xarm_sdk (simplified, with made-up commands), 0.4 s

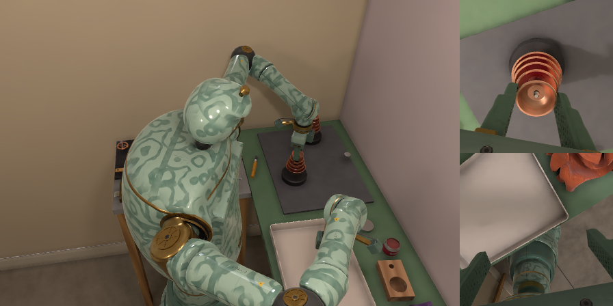R 395 -116 263, 0 0 -100, 0 -100 0, 110. L 295 409 141, 0 -1 -100, 17 98 -1, 42. Base. Camera 247 -686 1168, -14 71 -69, 98 19 0
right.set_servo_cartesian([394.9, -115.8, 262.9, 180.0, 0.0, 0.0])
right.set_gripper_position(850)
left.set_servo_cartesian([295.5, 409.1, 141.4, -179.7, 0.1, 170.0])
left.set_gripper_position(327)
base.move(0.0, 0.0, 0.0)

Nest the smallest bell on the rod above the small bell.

right.set_servo_cartesian([395.0, -115.9, 262.9, 180.0, 0.0, 0.0])
left.set_servo_cartesian([295.7, 409.2, 133.7, -179.7, 0.2, 170.0])
left.set_gripper_position(420)
base.move(0.1, -0.1, 0.0)
